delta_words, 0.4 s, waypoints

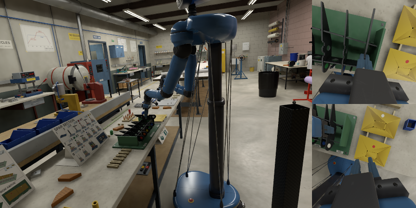R -10 431 1832, -33 94 -6, -17 0 99, 26. L -143 535 1668, -20 98 5, 27 0 96, 4. Base. Camera 1434, -2 25 97, 100 9 0

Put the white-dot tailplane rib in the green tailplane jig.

R right 0 L down 29 tipaway 0 close 4 B500500500
